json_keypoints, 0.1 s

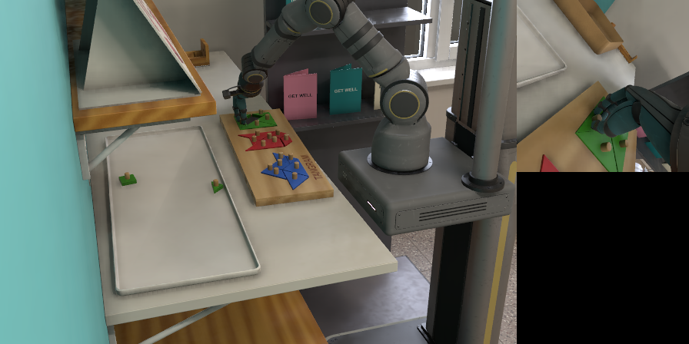R 335 -416 37, -4 -5 -100, 5 -100 5, 9, tips 12 29 104, 20 51 105, 5 50 106. Base. Camera 729 1294 736, -22 -87 -44, -96 26 -3
{"arm": {"points": [339.6, -409.8, 156.8, 334.5, -401.6, 36.3, 335.9, -430.6, 37.8], "thumb": [12.3, 29.1, 104.4], "index": [20.4, 51.1, 105.3], "middle": [5.4, 50.4, 105.6]}, "base": [0.0, 0.0, 0.000]}

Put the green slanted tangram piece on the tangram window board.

{"arm": {"points": [340.0, -409.0, 161.0, 334.7, -397.2, 40.4, 336.4, -433.6, 42.2], "thumb": [12.3, 24.1, 104.4], "index": [20.4, 56.1, 105.3], "middle": [5.4, 56.0, 105.6]}}
